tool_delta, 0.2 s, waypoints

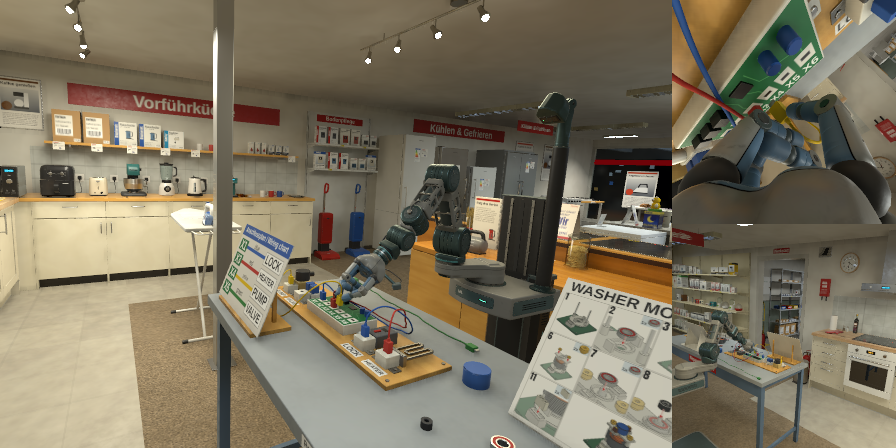R 39 375 1092, -68 63 -38, -54 -78 -32, 0, tips 0 21 129, 17 0 155, 0 -19 96, -16 0 155. Base. Camera 467, 1 15 99, 100 -5 0

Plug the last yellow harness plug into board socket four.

Rt500508492i482500490m500495502r518500490 B500500500
